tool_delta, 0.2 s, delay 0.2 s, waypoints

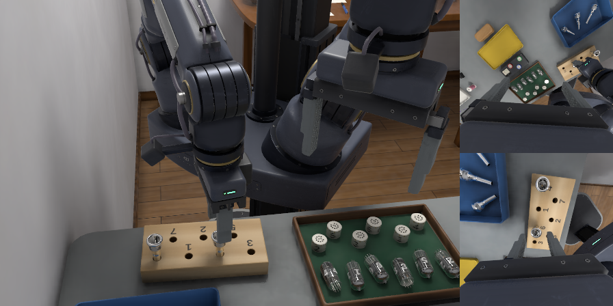R -17 505 510, 0 100 0, -28 0 96, 44. L 141 309 407, 0 100 0, -83 0 55, 110. Camera 605, 0 59 81, 100 0 0

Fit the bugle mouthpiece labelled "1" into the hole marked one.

R500500505500500499500 L500501500500500500500
